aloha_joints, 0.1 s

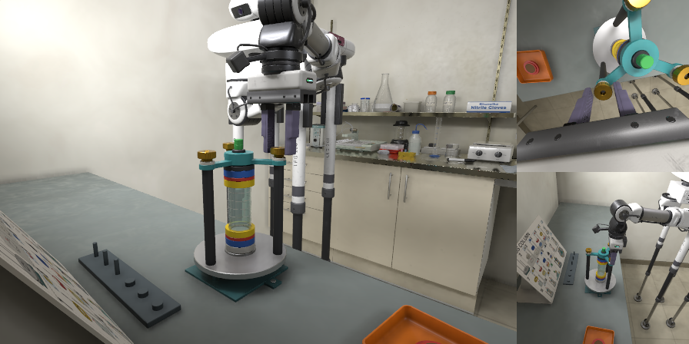R joints -85 107 87 73 74 97 13, 650 439 239, 1 0 -100, -5 -100 0, 36. Torso joints 678. Base. Camera 1073 735 302, -76 -62 -20, -63 78 0
[-1.483, 1.868, 1.521, 1.268, 1.298, 1.696, 0.234, 0.33, 0.678, 0.000, 0.000, 0.000]

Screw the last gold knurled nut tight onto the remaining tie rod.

[-1.479, 1.896, 1.560, 1.261, 1.260, 1.676, -0.279, 0.33, 0.678, 0.000, 0.000, 0.000]
